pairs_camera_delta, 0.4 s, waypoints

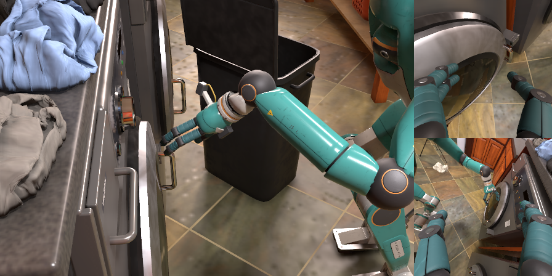R 47 -453 1164, 7 94 -33, -88 -10 -46, 126, tips 0 -75 146, 12 74 147, -12 74 147. L -51 9 1100, -63 45 63, 65 -15 75, 88, tips 0 53 146, 12 -52 147, -12 -52 147. Camera 1385, -2 -79 -61

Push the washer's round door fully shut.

L: position x=-14 y=+0 z=+0 rotation rx=-0.3 ry=-1.6 rz=-0.4 grip=+1 thumb thumb_x=+0 thumb_y=+0 thumb_z=+0 index index_x=+0 index_y=-2 index_z=+0 middle middle_x=+0 middle_y=+0 middle_z=+0
